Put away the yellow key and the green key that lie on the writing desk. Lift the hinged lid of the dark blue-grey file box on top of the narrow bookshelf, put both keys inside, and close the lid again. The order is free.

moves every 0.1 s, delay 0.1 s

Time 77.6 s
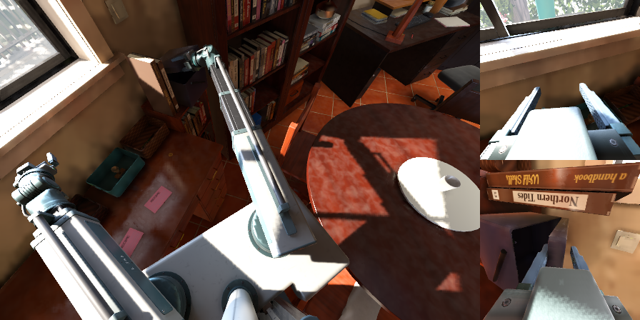C559 R414637471419542541461409515043e474610422 L324636328428541556561500579080e389610277

R496508501498500496500
R498509500498500495500
R498509500498500495500
R498508500498499495500
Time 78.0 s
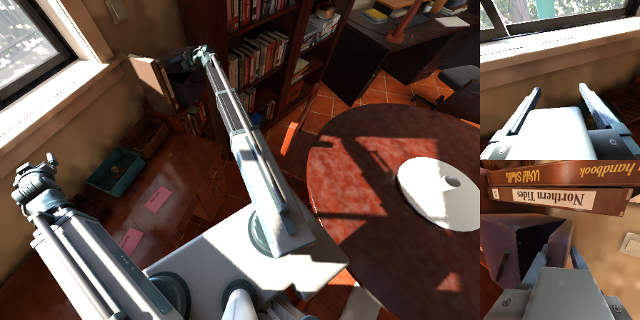C559 R412641473422548540455412517043e470610424 L324636328428541556561500579080e388610277

R498505500
R499502500500500498500
hold
hold
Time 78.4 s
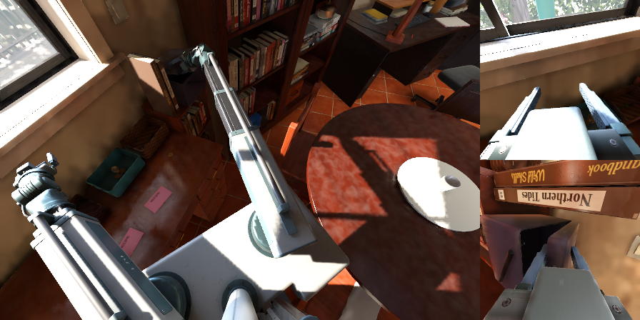C559 R411643473424552538451415519045e468610426 L324636328428541556561500579080e388610277

R504502499499500499508
R508502498498500499500
R513503496498500498500
R516504494498501498500
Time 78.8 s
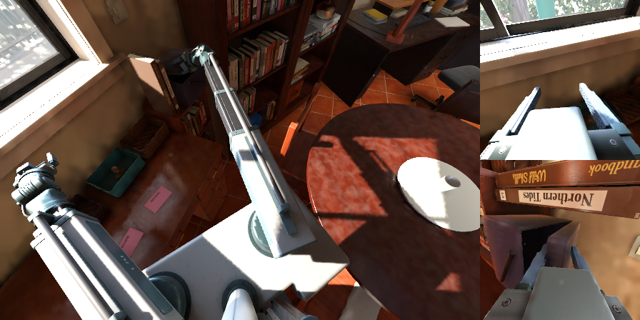C559 R412644473424553538451415520047e469610426 L324636328428541556561500579080e389610277

R517504491498501498500
R518503490499500498500
R520500490
R522497489501500501500
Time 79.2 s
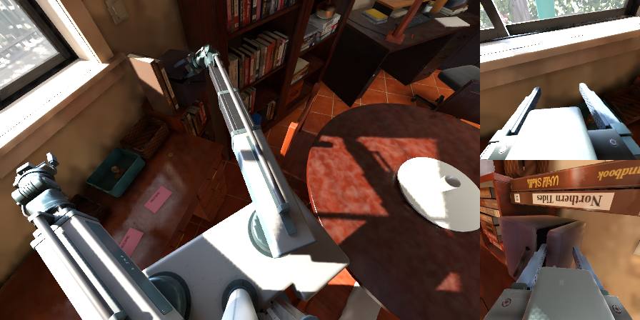C559 R418645470425556537449417522053e474610423 L324636328428541556561500579080e389610277

R521490489502500504500
R517485491503500507500
R510482496504500509500
R502482499504500508500
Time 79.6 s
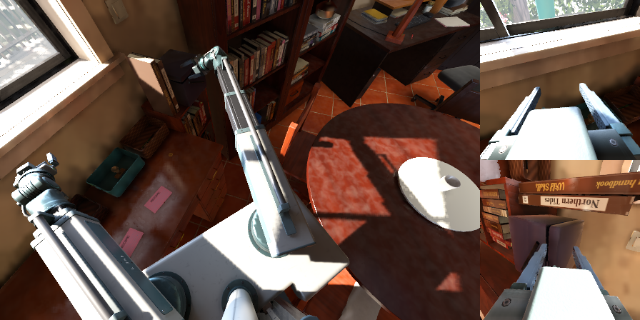C559 R427643466423551538453414520053e483610418 L324636328428541556561500579080e389610277

R499488500502500505500
R500494499501500502500
hold
hold
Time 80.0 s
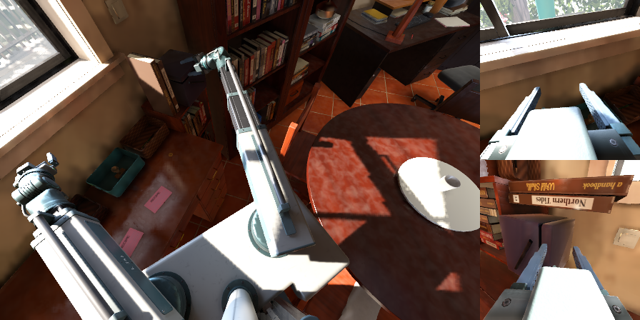C559 R427638466419544539460410517053e485610417 L324636328428541556561500579080e388610277

hold
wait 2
R495492501501501503500
R489487504502501506500
R481488508502500505500
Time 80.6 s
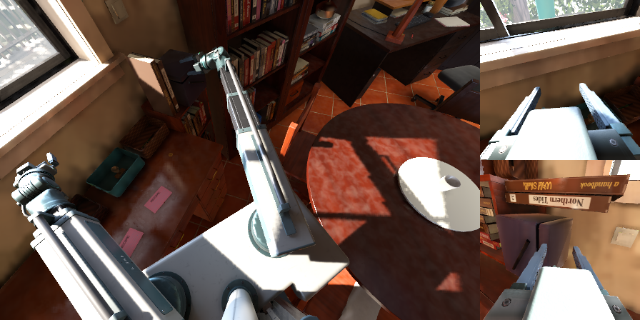C559 R426636467418541541462409517053e485610417 L324636328428541556561500579080e388610277

R476492511502500503500
R476496511501500501500
R480500509500500499500
R489505505499500497500
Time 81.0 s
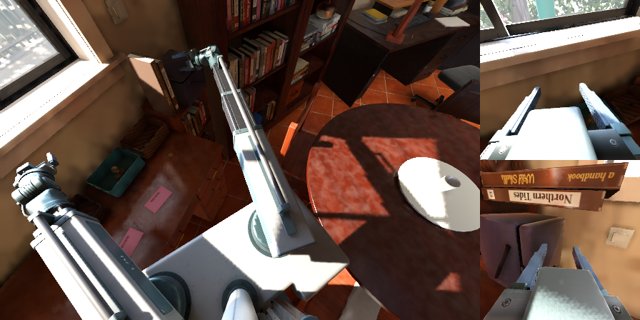C559 R417634471417538541465407515053e478610421 L324636328428541556561500579080e389610277

R495507501498500496500
R498508499498500496500
R499509500498500495500
R499509500498500495500
